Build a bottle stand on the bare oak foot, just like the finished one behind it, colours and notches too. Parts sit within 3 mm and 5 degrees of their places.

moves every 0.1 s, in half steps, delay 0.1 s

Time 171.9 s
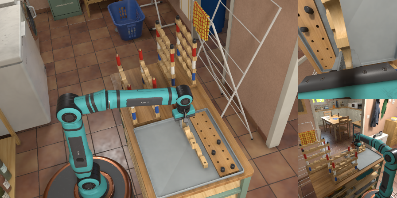C545 R520830529500600500404500473024

R471414598
R467414597
R465416596
R461416595
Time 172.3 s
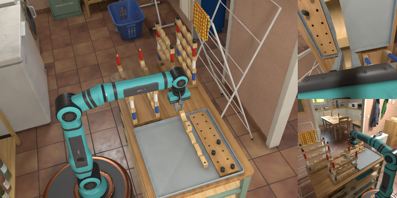C545 R515815546500600500404500473024

R459416595
R455416593
R452418592
R448420591
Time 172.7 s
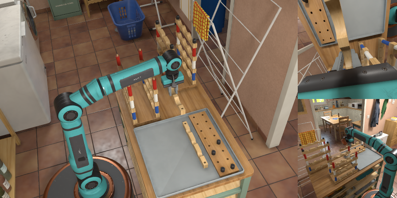C545 R508801563500600500404500473024

R444420590
R440422589
R436426590
R432430589
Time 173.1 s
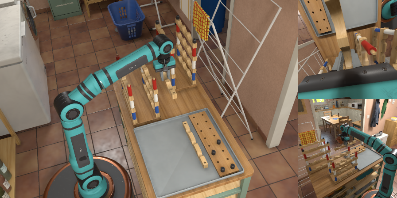C545 R498788579500600500404500473024

R428434588
R424440587
R420448586
R425460577
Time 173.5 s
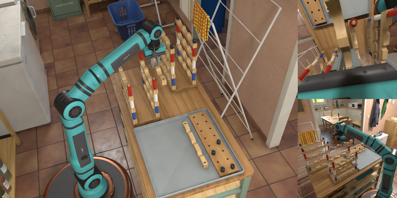C545 R484777596500600500404500473024

R435474563
R454494539
R471510521
R485512508
